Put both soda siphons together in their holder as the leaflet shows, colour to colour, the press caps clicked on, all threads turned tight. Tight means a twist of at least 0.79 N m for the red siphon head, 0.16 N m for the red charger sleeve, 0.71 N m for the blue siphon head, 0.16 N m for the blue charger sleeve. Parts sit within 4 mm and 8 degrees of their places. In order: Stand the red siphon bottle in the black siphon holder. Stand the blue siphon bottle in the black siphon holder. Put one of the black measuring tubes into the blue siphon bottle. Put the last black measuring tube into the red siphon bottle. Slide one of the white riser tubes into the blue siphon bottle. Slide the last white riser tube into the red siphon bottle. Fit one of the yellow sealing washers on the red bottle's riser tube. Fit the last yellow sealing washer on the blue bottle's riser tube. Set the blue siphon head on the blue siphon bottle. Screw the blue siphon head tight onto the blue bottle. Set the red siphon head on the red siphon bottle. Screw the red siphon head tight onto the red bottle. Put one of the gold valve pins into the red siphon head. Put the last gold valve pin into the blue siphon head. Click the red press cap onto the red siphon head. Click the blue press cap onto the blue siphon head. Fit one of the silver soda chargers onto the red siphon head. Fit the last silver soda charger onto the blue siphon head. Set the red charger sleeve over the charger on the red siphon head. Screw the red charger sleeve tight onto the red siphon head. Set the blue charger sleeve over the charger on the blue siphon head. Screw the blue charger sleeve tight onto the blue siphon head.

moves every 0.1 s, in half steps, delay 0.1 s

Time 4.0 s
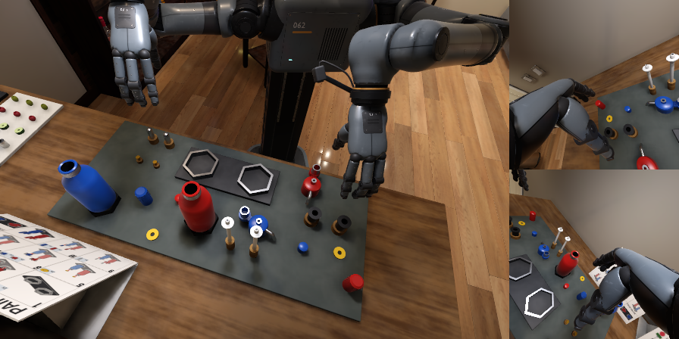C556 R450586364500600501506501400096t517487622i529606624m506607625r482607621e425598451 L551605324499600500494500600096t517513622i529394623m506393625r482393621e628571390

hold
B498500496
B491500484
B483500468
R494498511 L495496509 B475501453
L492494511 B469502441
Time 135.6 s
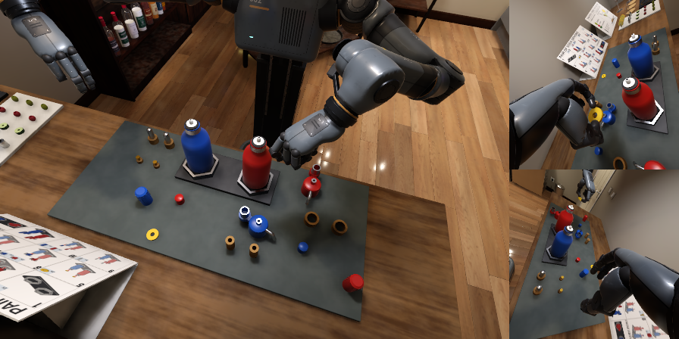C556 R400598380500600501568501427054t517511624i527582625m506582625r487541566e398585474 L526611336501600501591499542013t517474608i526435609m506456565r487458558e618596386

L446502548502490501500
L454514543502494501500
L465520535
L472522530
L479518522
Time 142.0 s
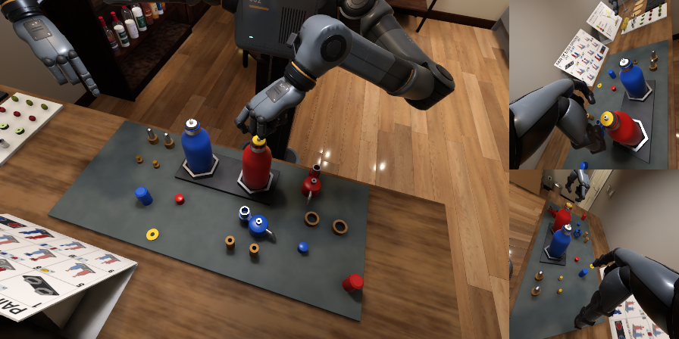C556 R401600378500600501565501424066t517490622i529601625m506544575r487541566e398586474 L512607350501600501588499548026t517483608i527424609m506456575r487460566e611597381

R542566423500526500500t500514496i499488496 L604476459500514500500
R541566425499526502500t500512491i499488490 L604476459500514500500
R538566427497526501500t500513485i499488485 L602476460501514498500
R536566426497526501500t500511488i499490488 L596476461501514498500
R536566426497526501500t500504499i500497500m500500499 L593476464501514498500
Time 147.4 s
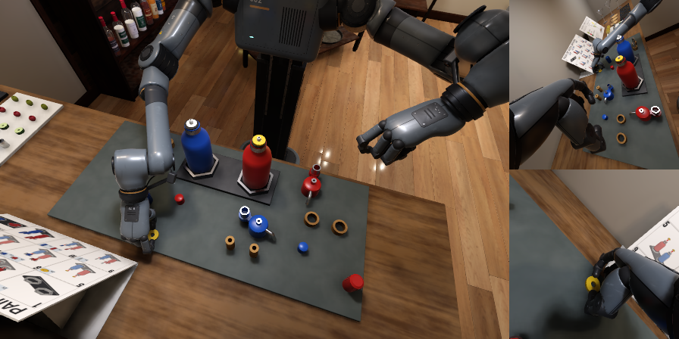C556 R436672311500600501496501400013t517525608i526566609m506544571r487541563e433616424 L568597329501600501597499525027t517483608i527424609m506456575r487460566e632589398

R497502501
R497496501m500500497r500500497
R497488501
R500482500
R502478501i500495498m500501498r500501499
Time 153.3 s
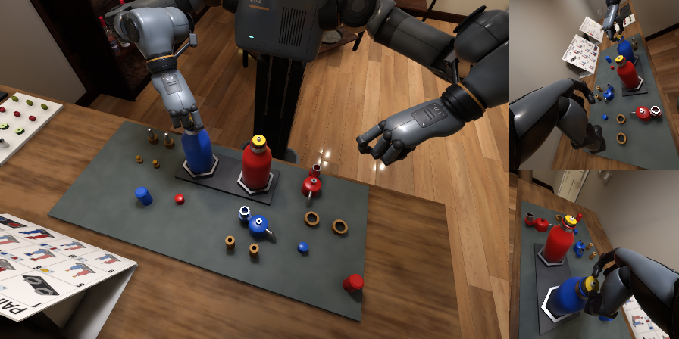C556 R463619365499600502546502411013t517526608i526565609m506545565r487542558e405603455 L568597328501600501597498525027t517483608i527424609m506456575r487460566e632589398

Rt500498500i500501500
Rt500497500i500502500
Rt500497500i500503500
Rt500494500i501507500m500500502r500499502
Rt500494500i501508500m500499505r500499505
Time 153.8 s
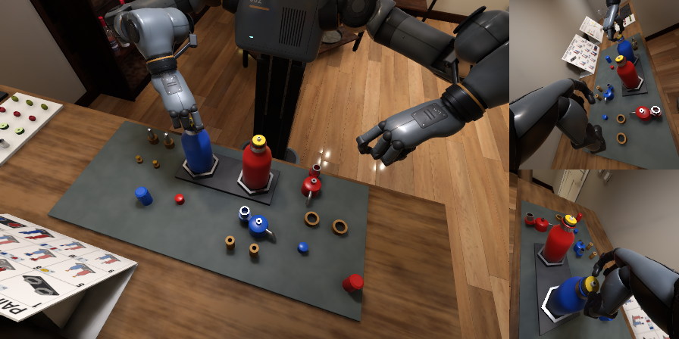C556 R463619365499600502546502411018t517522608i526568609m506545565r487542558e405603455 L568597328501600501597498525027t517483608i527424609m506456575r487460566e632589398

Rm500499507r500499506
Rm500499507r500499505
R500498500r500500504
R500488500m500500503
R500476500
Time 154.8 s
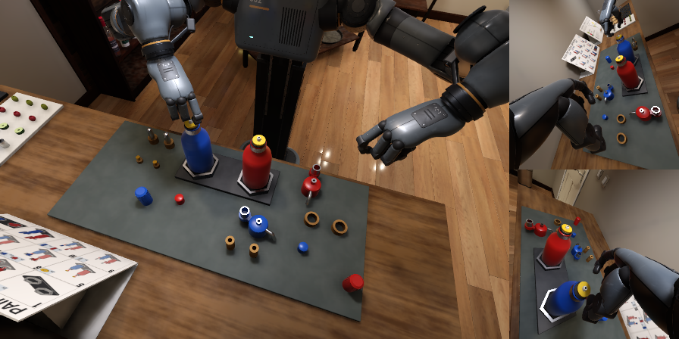C556 R463610365498600502546502411026t517517608i527575609m506544575r487541566e404600452 L568597328501600501597498525027t517483608i527424609m506456575r487460566e632589398

R500494500
hold
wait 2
Lt500500501i500499502m500500501
Lt500504507i500493509m500499511
Lt500514514i501482515m500490532
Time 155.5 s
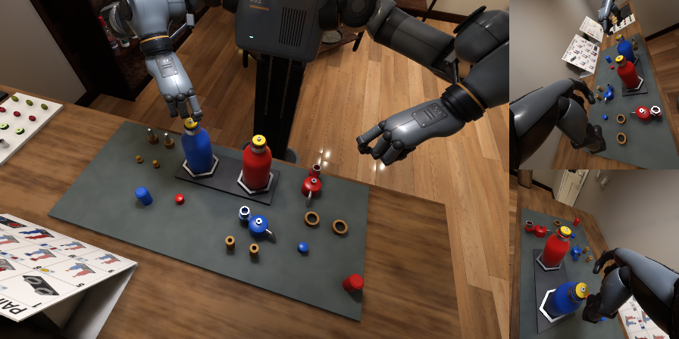C556 R463609365499600502546502411026t517517608i527575609m506544575r487541566e404599451 L568597328501600501597498525027t517483609i527423611m506456576r487460566e632589398

Lt500525513i502476512m500462546
Lt500524507i502482505m500440536
Lm500447517
Li500495499m500474502
Lt500503499m500490499
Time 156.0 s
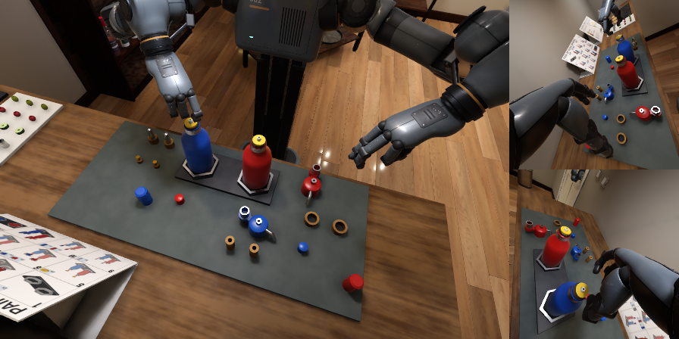C556 R463609365499600502546502411026t517517608i527575609m506544575r487541566e404599451 L568597328501600501597498525096t517511622i529397624m506398625r487460566e632589398

hold
hold
R455492512500496500500 L467530493500496500500t500494502i500503501m500501500
R410482524500490500500 L434560487500494500500t500487502i499511501m500508500
R390480526500488500500 L419570485498494499500t500486502i499515501m500512500
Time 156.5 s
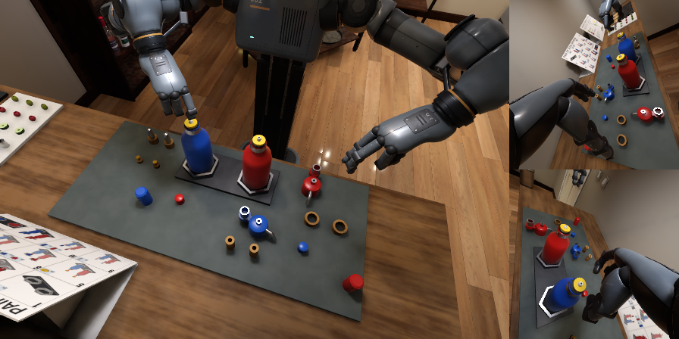C556 R457607367498600502548502412026t517517608i527576609m506544575r487541566e403598454 L564602327501600502596498526096t516510623i529396624m506394624r487460566e632591397

R387480527500488500500 L417568484498494499500t500490500i499512500m500512500
R390480526500488500500 L419568485500494500500t500493500i500504500m500511500
R394478527500488500500 L425570484500494500500t500498499i500503500m500505500
R397478526500488500500 L426570485497494501500t500499500i500501500m500501500
R394480527500488500500 L424570486497494501500t500495500i500503500m500501500
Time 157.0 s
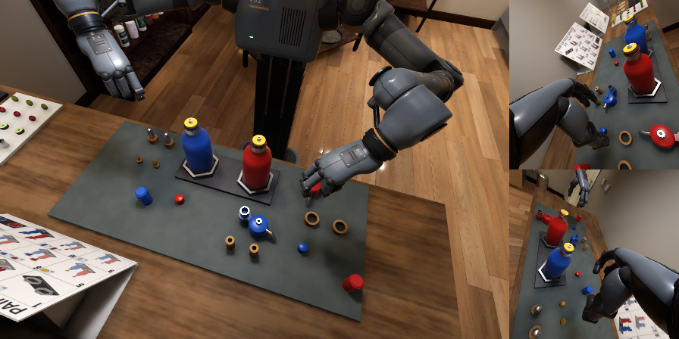C556 R428602374499600500558501419026t517517608i527576609m506544575r487541566e400595469 L543621323502600502595497532070t517496624i527410625m506410624r487460566e623600390

R397482526501488498500 L422568485499494502500t500498500m500502500
R402482524503490499500 L425564484500492500500t500497500
R413484521502492501500 L432558486498494499500t500501500
R423486520500492500500 L439550487497496501500m500501500
R434490516500494500500 L447544489499496502500
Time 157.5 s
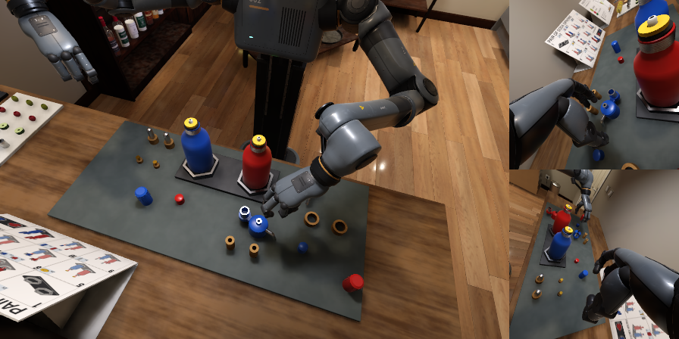C556 R402597381500600500566500425026t517517608i527576609m506544575r487541566e399593472 L523638319502600502593497537065t517494624i527412625m506411624r487460566e610608385

R442496514501496503500 L453538490497496501500
R455506512 L459534491
R467510510 L465528492
R482508504 L473520495
L481514497
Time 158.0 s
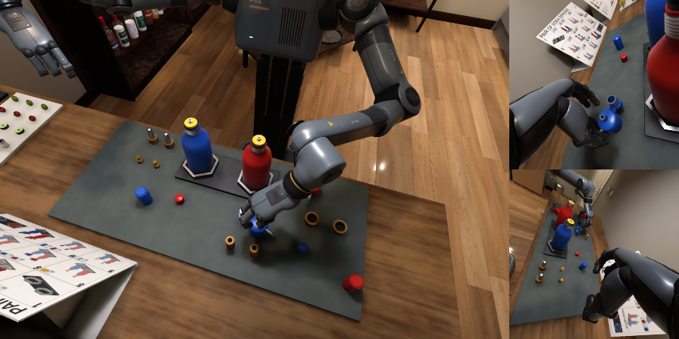C556 R389598384500600500568500427026t517517608i527576609m506544575r487541566e399591471 L512648316502600501592498539066t517494624i527412625m506412625r487460566e600612382

R502500501 L491508500
hold
hold
L500500500
hold
hold
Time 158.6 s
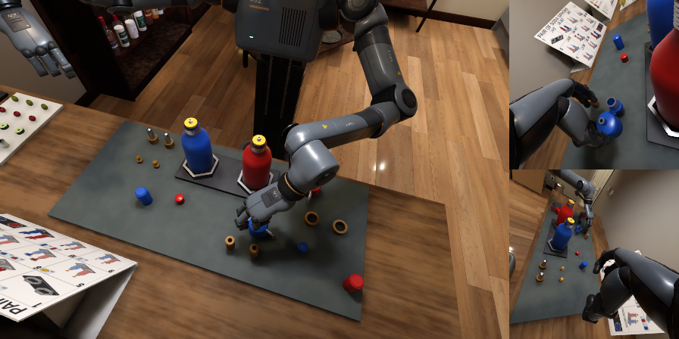C556 R388598384499600500568501426026t517517608i527576609m506544575r487541566e399591471 L510649316502600501592498539066t517494624i527412625m506412625r487460566e598613381

hold
L500524500502500501500
L501550498
L503554499
L501544498
L500534500
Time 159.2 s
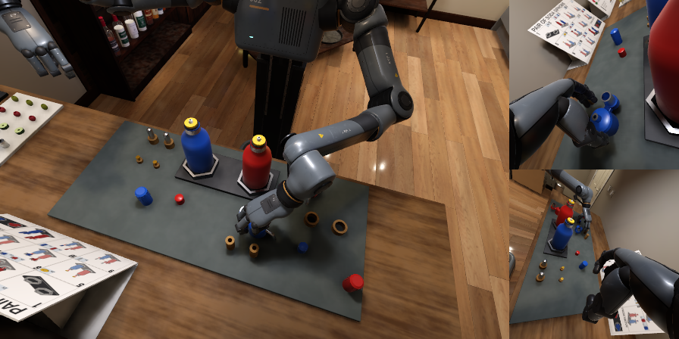C556 R388598384499600500568501426026t517517608i527576609m506544575r487541566e399591471 L510657316502600502592498539066t517494624i527412625m506412625r487460566e597616383

L502524501
L500512500
hold
hold
Lt500498500i500503500m500503500
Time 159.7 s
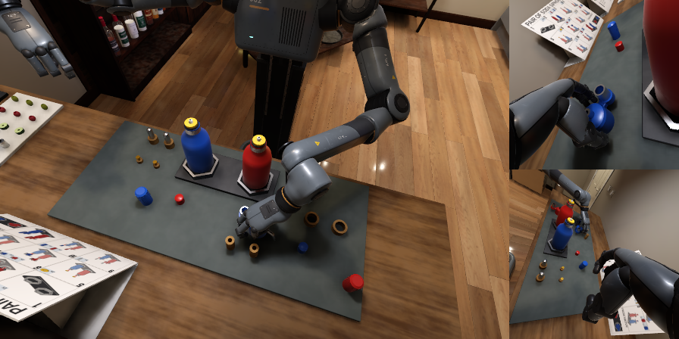C556 R388598384499600501568501426026t517517608i527576609m506544575r487541566e399591471 L510663316502600502592498539066t517494624i527412625m506412625r487460566e596618384

Lt500496500i500505500m500505500
Lm500505500
Lt500496500i500505500m500505500
Lt500496500i500505500m500505500
Lt500496500i500505500m500505500
Lt500496500i500505500m500505500
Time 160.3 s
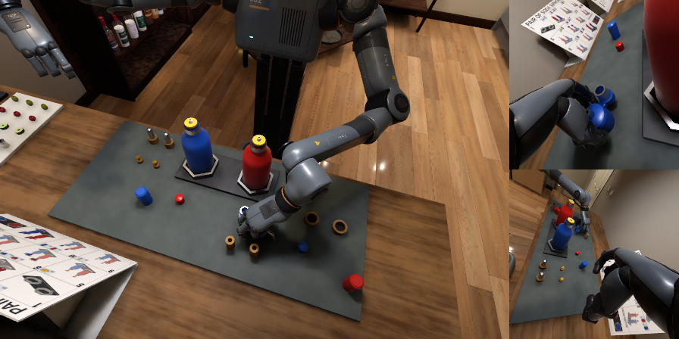C556 R388598384499600501568501426026t517517608i527576609m506544575r487541566e399591471 L510663316502600502592498539052t517489624i527420625m506420625r487460566e596618384

Lt500501500i500505500m500505500
Li500500499m500505500
Lt500494499i500503499m500502499
Lt501480497i499507499m500506498r500500498
Lt502470494i499513498m500510496r500500497
Lt503469494i499515498m500513496
Lt503469493i499517497m500515496r500500497
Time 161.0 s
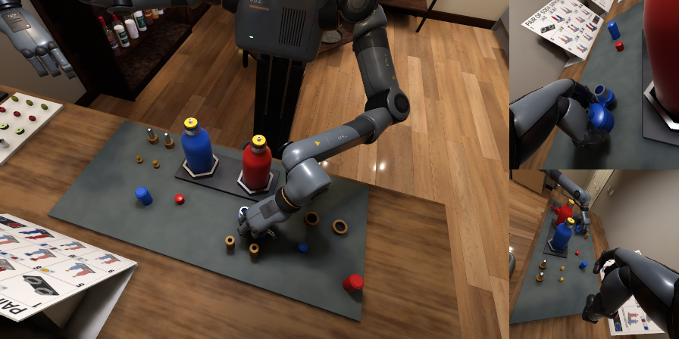C556 R389598384499600500568501426026t517517608i527576609m506544575r487541566e399591471 L510663316502600502592498539046t516486623i526423624m506424624r487460564e596618384

Lr500500497
Lm500515496
Lr500500497
L500498500
L500488500
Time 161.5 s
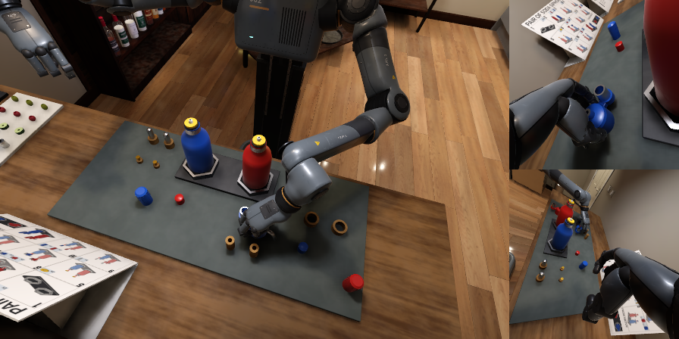C556 R388598384499600500568501426026t517517608i527576609m506544575r487541566e399591471 L510663316502600502592498539045t516486623i526424624m506424624r487460561e596618384

L500474500r500499498
L500460500
L499452502502498501500
L495450509502488501500r500499499
L487450516500476500500
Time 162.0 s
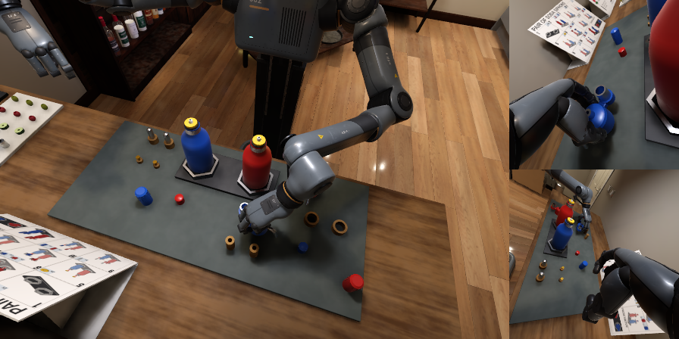C556 R388598384499600501568501426026t517517608i527576609m506544575r487541566e399591471 L510655316501600502592498539045t516486623i526424624m506425624r487459558e597615383

L480442523500466500500
L476428528500458500500
L474416531498450499500e489482487
L469408536498446499500
L468402537500444500500
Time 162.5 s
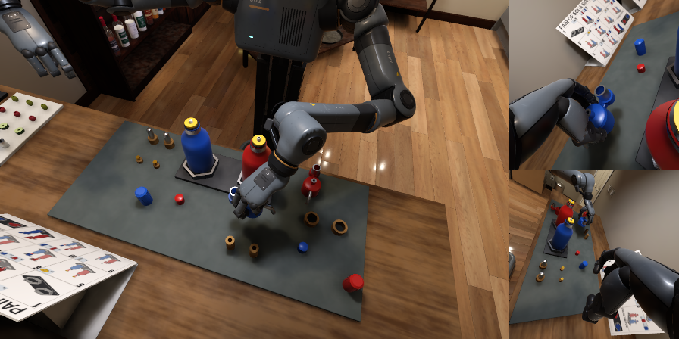C556 R389598384499600501568501426026t517517608i527576609m506544575r487541566e399591471 L505638322501600501573498568045t516486623i526424624m506425624r487458557e597613381

L465402538500442500500
L466402536501442498500
L465404538501442498500
L461406542501446498500e415446476
L457412549501454498500e423426478
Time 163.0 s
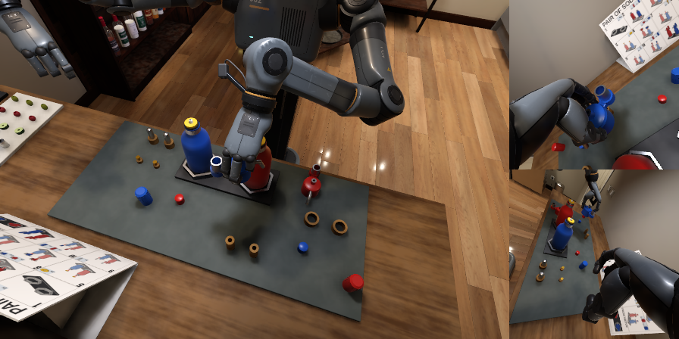C556 R388598384499600501568501426026t517517608i527576609m506544575r487541566e399591471 L495609333500600500522499598045t516486623i526424624m506425624r487458557e576601373

L448426558501472498500e442408482
L440440568500490500500e457406488
L437462573e462414495
L434482575e461422501
L437498570e459432507
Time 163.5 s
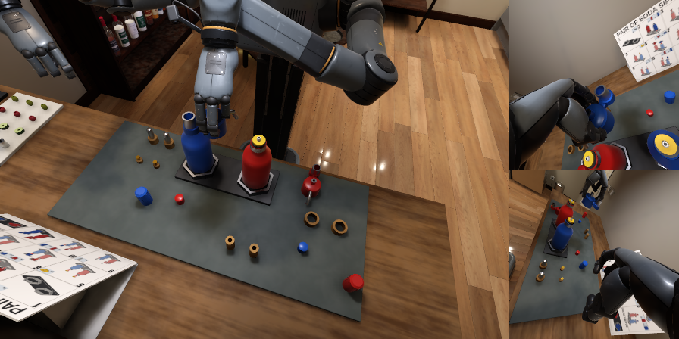C556 R388598384499600501568501426026t517517608i527576609m506544575r487541566e399591471 L481594348500600500504500600045t516486623i526424624m506425624r487458557e565582371

L445510563e465444510
R500500500 L453522552e469458510
L465530540e479464509
L477536529e489466508
L489538517e495480504
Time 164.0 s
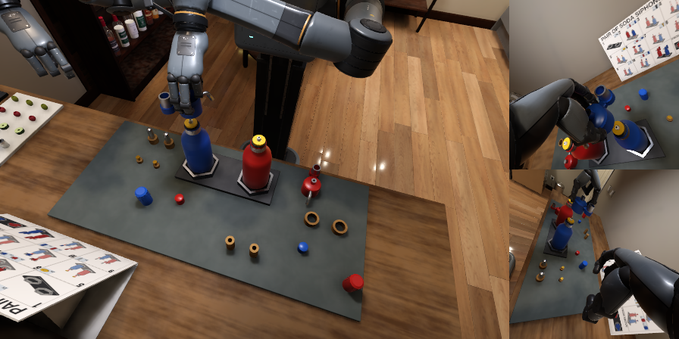C556 R388598384499600500568501426026t517517608i527576609m506544575r487541566e399591471 L467597363500600500505500600045t516486623i526424624m506425624r487458557e556568373

L493532508e497498501
L498524504e500502500
L500514500e503502499
L500502500e500500500
Le500500500
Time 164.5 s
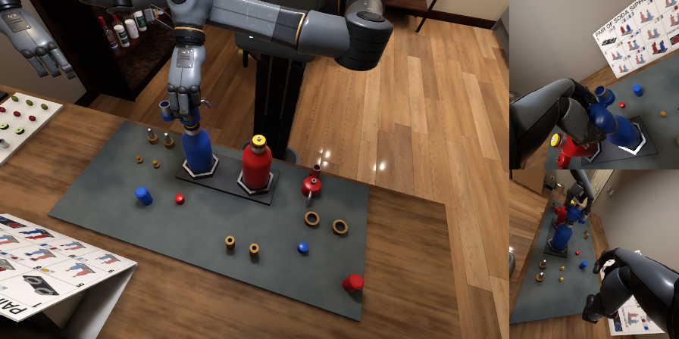C556 R388598384499600501568501426026t517517608i527576609m506544575r487541566e399591471 L465605365500600500505500600045t516486623i526424624m506425624r487458557e555566374

Lt504469493r500499499
hold
hold
L503504504495502502500
L503510506486502504500
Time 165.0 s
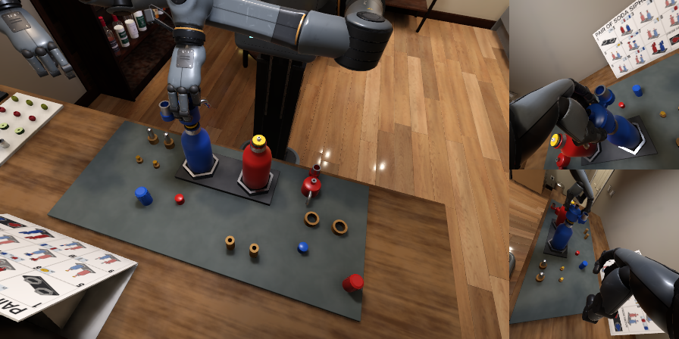C556 R388598384499600501568501426026t517517608i527576609m506544575r487541566e399591471 L465605366500600500505500600045t517486624i526424624m506425624r486457556e555566374

L503514511482502504500
L503516511483502502500
L501516507490500501500
L499516502
L500512500
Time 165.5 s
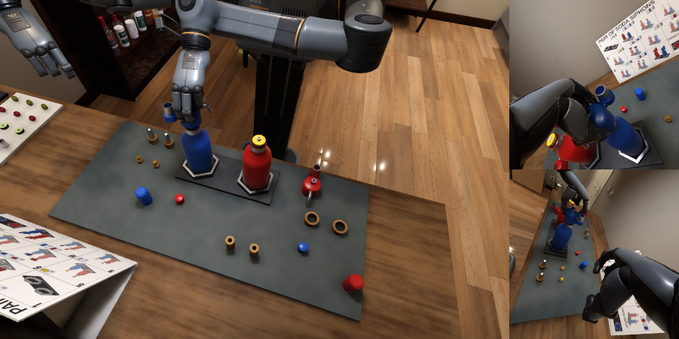C556 R388598384499600500568501426026t517517608i527576609m506544575r487541566e399591471 L465609367498599488506513599045t517486624i526424624m506425624r486457556e556567373

L501508498
L501504498
L500502496
L500502496505500498500
L500504496510500499500
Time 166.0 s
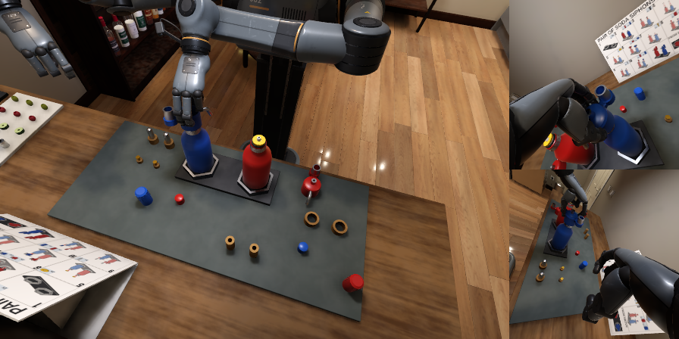C556 R388598384499600500568501426026t517517608i527576609m506544575r487541566e399591471 L465612366498599489506511599045t517486624i526424624m506425624r486457556e556568373

L500504496512500500500
L501504494513500500500
L500506496513500500500
L500508496512500500500
L501506498507500499500
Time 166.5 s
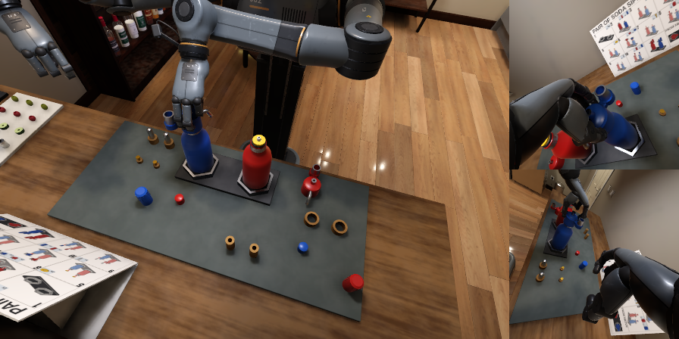C556 R389598384499600501568501426026t517517608i527576609m506544575r487541566e399591471 L465614365499600501506499600045t517486624i526424624m506425624r486457556e557570373

L500502500
hold
hold
L499500502500518500500
L499500502500540500500
L500500500500562500500e549504490
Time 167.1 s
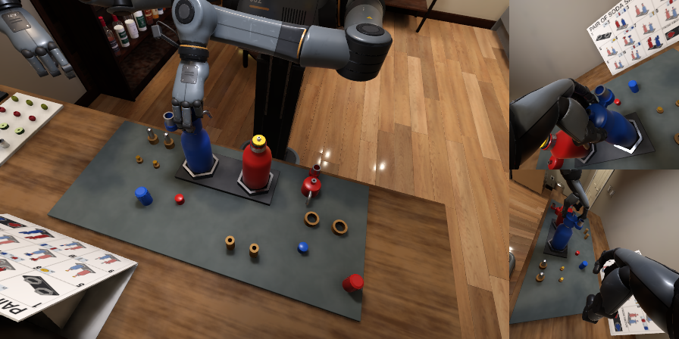C556 R388598384499600500568501426026t517517608i527576609m506544575r487541566e399591471 L465614365499600503511498599045t518486624i526424624m506425624r486457556e558571372

L500502500500580500500
L501502503500592500500
L501502503500598500500t501469493e562514495
L499502502500600500500
L500502500502602501500
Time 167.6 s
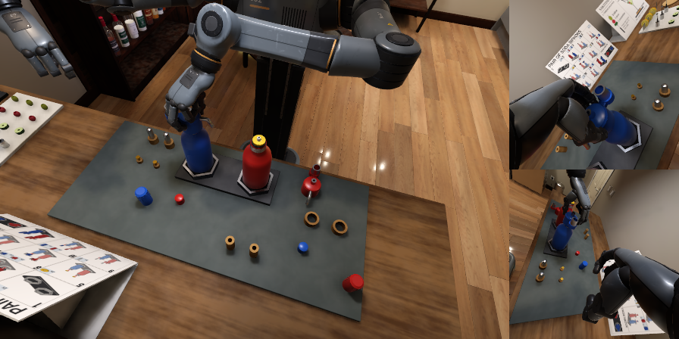C556 R389598384499600500568501427026t517517608i527576609m506544575r487541566e399591471 L465614366502600503576497565045t518486624i526424624m506425624r486457556e573573370

L500502500502602501500
L500500500500600500500
L501500503500592500500
L501500503501582503500
L501500503502566501500t500469493
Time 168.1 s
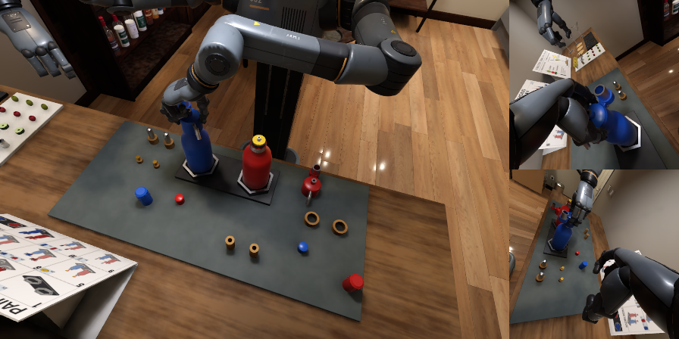C556 R388598384499600500568501426026t517517608i527576609m506544575r487541566e399591471 L465614366504600501598496479045t518486624i526424624m506425624r486457556e573578370

L502500501500548500500
L502500501500526500500
L502500501500510500500
hold
hold
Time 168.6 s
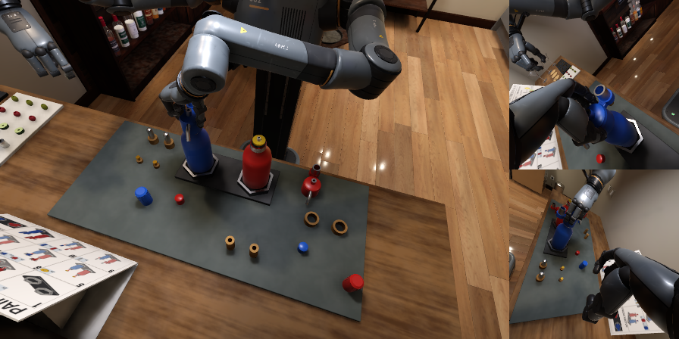C556 R388598384499600500568501426026t517517608i527576609m506544575r487541566e399591471 L465614366504600501583497444045t517486624i526424624m506425624r486457556e566580370

Lt501476496i499512498m500510498
Lt500492499i500504499m500504499
Lt500501500i500499500m500499500
Lt500501500i500499500m500499500
Lt500501500i500498500m500498500
Lt500502500i500498500m500498500
Lt500505500i501495500m500494500r500501502
L500500500t500509499i501490500m500489499r500501505
Lt500507500m500490500r500501505
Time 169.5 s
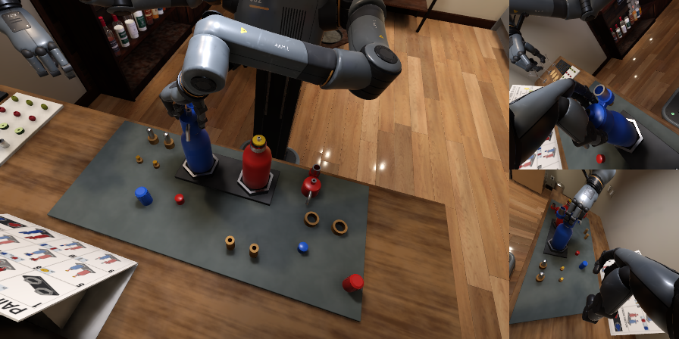C556 R388598384499600500568501426026t517517608i527576609m506544575r487541566e399591471 L465614366504600501583497444056t516491624i527419624m506419625r486458557e566580370

Lt500504500r500501505
Lr500501505
Lt500499500r500501505
L500498500
L500490500
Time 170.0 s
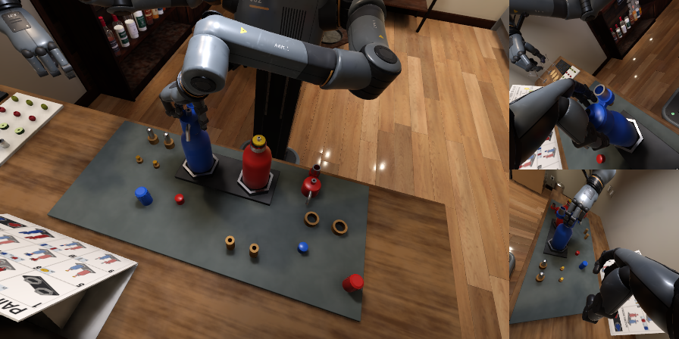C556 R388598384499600500568501426026t517517608i527576609m506544575r487541566e399591471 L465614366504600501583497444069t516496623i527411624m506411625r487459565e566580370

L500480500e501484498
L502468501
L502462501
L500462500
L500464500
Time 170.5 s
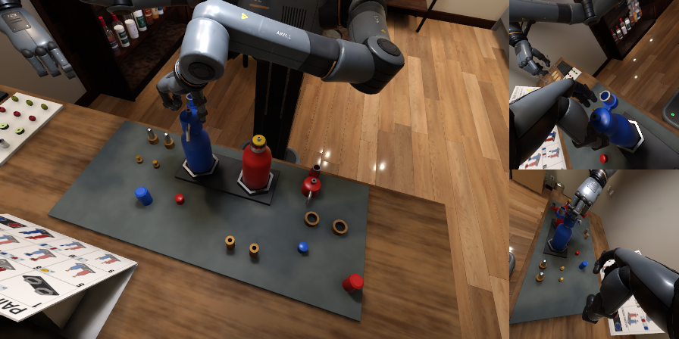C556 R388598384499600500568501426026t517517608i527576609m506544575r487541566e399591472 L465607366504600501583497444068t516496623i527411624m506411625r487459566e565577370

L500470500
L500474500
hold
L500496500
L500500500
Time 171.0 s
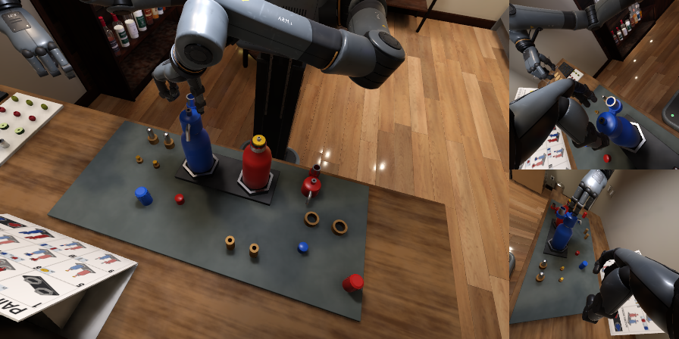C556 R388598384499600500568501426026t517517608i527576609m506544575r487541566e399591472 L465601366504600501583497444068t516496623i527411624m506411625r487459566e564573371

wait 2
Rt500500501i500501502m500500501
Rt500496507i500507509m500501511
Rt500486514i501519515m500510532
Rt500475513i502524512m500538546
Rt500476507i502518505m500560536
Rm500553517
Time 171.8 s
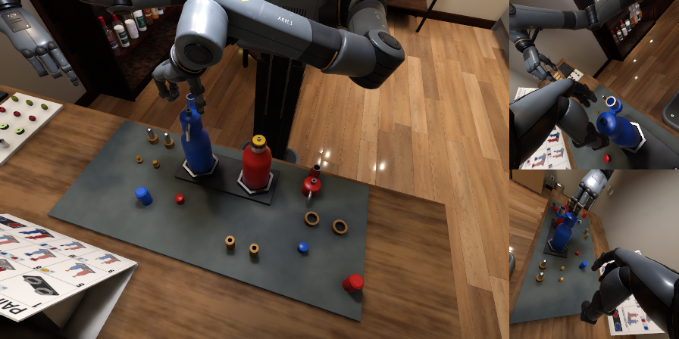C556 R388598384499600500568501426067t516498623i528599625m506564617r487541566e399591472 L465601366504600501583497444068t516496623i527411624m506411625r487459566e564573371

Ri501505498m500527501
Rt500497499i500504499m500510499
hold
R523500495t500505501i499490501m500494500 L524498493500494500500
R565500485t500511502i498484502m500487501 L565494476500484500500
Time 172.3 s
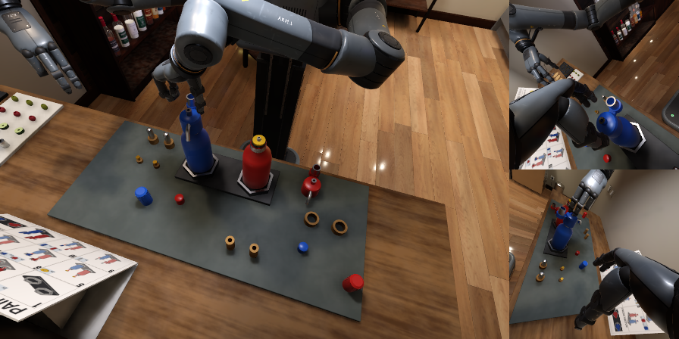C556 R389598384499600500568501426096t516487622i529606623m506606624r487541566e399591472 L465601366504600501583497444068t516496623i527411624m506411625r487459566e566574370

R598498479t500516501i499488500m500487500 L597492464499476502500e602498497
R611494476t500511501i500499500m500494500 L608492461499474502500e609496505
R610496478500494500500t500505501i500499500r500500499 L608492461500474500500e602498513
R603500479499480497500t500502500i500497500m500498500r500500501 L601492462502476501500e600500521
R598502479499466497500t500503500m500495500 L595494463500476500500e593498526
